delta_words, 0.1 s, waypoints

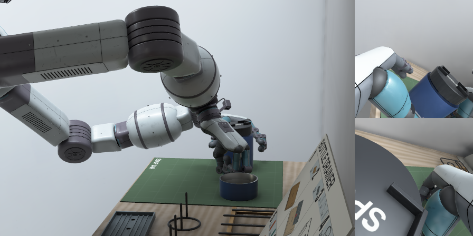R 136 497 1518, -2 100 -3, 58 -1 -81, 0, tips 24 42 132, 28 72 134, 9 54 87. L 168 443 1701, -9 33 -94, -99 2 10, 119, tips 22 14 152, 30 -130 153, 6 -130 155. Base. Camera 505, 0 21 98, 100 2 0

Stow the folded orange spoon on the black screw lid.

R up 42 tipaway 0 close 1t501504498i501496498m500500496 L right 0t500500500i500501501m500500500 B500500500
